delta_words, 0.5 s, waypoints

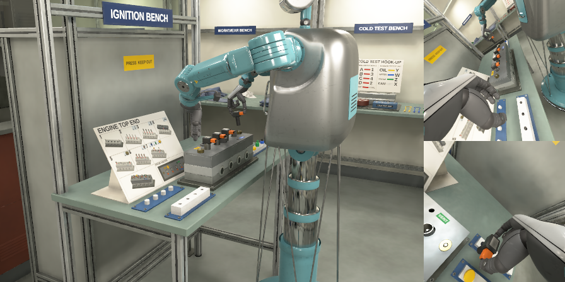R 131 348 1927, 20 97 -10, -85 23 47, 33, tips 15 13 125, 15 78 125, 6 44 63. L -55 307 1274, 0 100 0, 3 0 -100, 32, tips 16 -23 124, 24 -70 125, 6 -70 125. Base. Camera 572, 0 25 97, 100 0 0

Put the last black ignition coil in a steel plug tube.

R left 38 up 27 near 134 tipnear 3 tipright 6 close 15t501517498i502484497m500500500 L open 1t500500500i500500500m500499500 B500500500
